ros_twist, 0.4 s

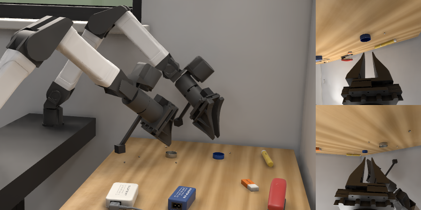R 452 148 873, 54 60 -58, -68 73 12, 16. L 578 284 867, 68 -39 -61, 55 83 8, 21. Camera 664 -1249 1272, -16 97 -20, 98 17 3

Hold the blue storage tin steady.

right_twist: {linear: {x: 0.039, y: 0.025, z: -0.018}, angular: {x: -0.18, y: -0.28, z: 0.23}}
right_gripper: {position: 0.016}
left_twist: {linear: {x: 0.040, y: -0.006, z: 0.003}, angular: {x: -0.02, y: -0.17, z: -0.10}}
left_gripper: {position: 0.021}
